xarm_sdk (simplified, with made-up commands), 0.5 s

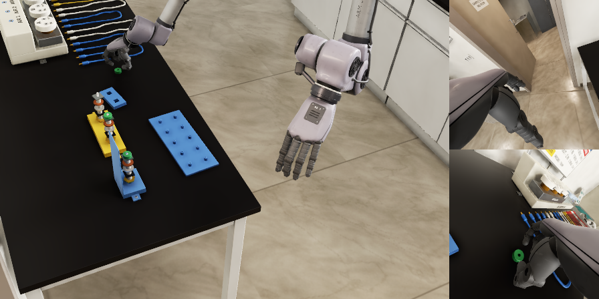R 94 -598 22, 0 1 -100, 5 -100 -1, 21, tips 15 22 108, 23 71 110, 5 43 74, -11 41 66, -27 38 59. L 494 296 420, 0 0 -100, -100 0 0, 96, tips 15 12 123, 26 -105 124, 5 -106 125, -16 -106 122, -40 -102 103. Base. Camera 1338 602 1285, -62 -36 -70, -55 84 5
right.set_servo_cartesian([93.9, -597.8, 22.0, -179.7, 0.0, 2.8])
right.set_gripper_position(185)
right.move_thumb(15.4, 21.6, 108.1)
right.move_index(23.1, 71.4, 109.8)
right.move_middle(5.0, 43.4, 74.5)
right.move_ring(-11.4, 40.6, 65.8)
right.move_little(-27.1, 38.0, 59.3)
left.set_servo_cartesian([493.9, 296.3, 420.0, -180.0, 0.0, -90.0])
left.set_gripper_position(850)
left.move_thumb(15.0, 12.0, 123.1)
left.move_index(25.9, -105.4, 124.4)
left.move_middle(5.0, -106.2, 125.3)
left.move_ring(-16.1, -106.3, 121.7)
left.move_little(-39.7, -102.0, 103.2)
base.move(0.0, 0.0, 0.0)

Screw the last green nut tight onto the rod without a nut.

right.set_servo_cartesian([93.8, -598.3, 16.1, -179.7, 0.1, 2.8])
right.move_thumb(14.8, 21.9, 107.9)
right.move_index(23.3, 72.2, 109.5)
right.move_middle(5.0, 43.5, 74.6)
right.move_ring(-11.5, 40.5, 65.9)
right.move_little(-27.4, 37.9, 58.8)
left.set_servo_cartesian([494.3, 296.2, 420.1, -180.0, 0.0, -90.0])
base.move(0.1, 0.0, 0.0)
